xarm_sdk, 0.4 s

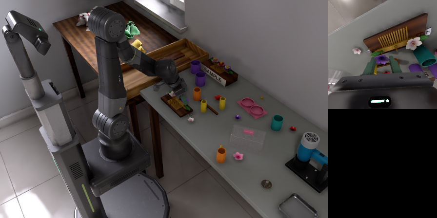R 442 -19 66, 35 -12 -93, 31 95 0, 41. Base. Camera -240 -916 1068, 39 62 -69, 82 -57 -5
arm.set_servo_cartesian([441.8, -19.2, 66.2, 180.0, 21.8, 161.7])
arm.set_gripper_position(313)
base.move(0.0, 0.0, 0.0)

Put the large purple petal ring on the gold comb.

arm.set_servo_cartesian([441.9, -18.0, 62.2, 180.0, 21.8, 161.7])
arm.set_gripper_position(276)
base.move(-0.1, -0.2, 0.0)
